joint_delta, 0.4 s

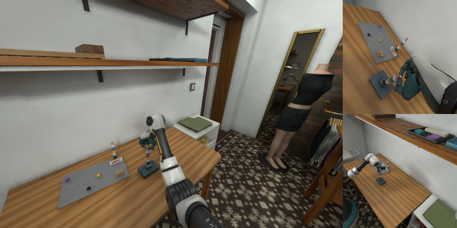R joints 57 5 77 27 -100 -31, 647 -196 166, 0 0 -100, 77 64 0, 2, tips 17 34 106, 19 59 108, 6 43 68, -10 40 60, -21 40 55. Torso joints 313. Base. Camera 107 -48 628, 80 -44 -40, -47 -88 3

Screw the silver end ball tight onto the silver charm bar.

R446389557121560868498t501504498i501495498m500500496r500500498l500501497 B500500500
